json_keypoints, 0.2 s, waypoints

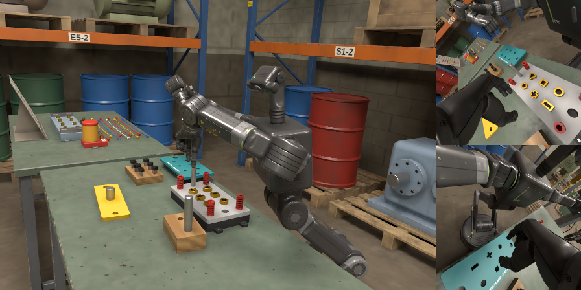R 345 -265 206, 0 0 -100, -74 67 0, 27, tips 15 17 124, 16 76 126, 6 43 74, -10 40 66, -21 39 60. L 400 201 207, 1 -1 -100, -4 100 -1, 41, tips 15 -19 124, 24 -75 126, 6 -75 125, -10 -41 65, -22 -40 58. Base. Camera 531 1344 589, -18 -95 -27, -98 17 5
{"right": {"points": [344.6, -264.8, 326.2, 362.3, -280.8, 206.2, 326.9, -249.1, 206.2], "thumb": [14.5, 17.4, 124.4], "index": [15.6, 76.2, 125.8], "middle": [6.0, 43.5, 73.8], "ring": [-9.7, 39.9, 65.8], "little": [-21.4, 39.1, 59.6]}, "left": {"points": [399.3, 201.5, 327.4, 399.0, 231.3, 207.3, 401.2, 170.3, 207.6], "thumb": [14.6, -18.7, 124.3], "index": [23.7, -74.6, 125.6], "middle": [6.3, -75.0, 125.4], "ring": [-10.3, -40.5, 64.5], "little": [-21.9, -39.9, 58.0]}, "base": [0.0, 0.0, 0.000]}

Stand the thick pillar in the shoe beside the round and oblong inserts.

{"right": {"points": [344.6, -264.8, 326.0, 362.2, -280.9, 206.0, 327.0, -249.2, 206.0], "thumb": [14.6, 17.4, 124.4], "middle": [5.8, 43.7, 73.5], "ring": [-9.7, 39.9, 66.0], "little": [-21.0, 39.1, 59.1]}, "left": {"points": [410.4, 265.0, 326.2, 410.0, 295.8, 206.3, 411.0, 234.3, 206.2], "thumb": [14.8, -18.2, 124.0], "index": [23.6, -74.6, 125.5], "middle": [5.8, -74.6, 125.2], "ring": [-10.3, -40.6, 65.6], "little": [-21.6, -39.9, 58.2]}}
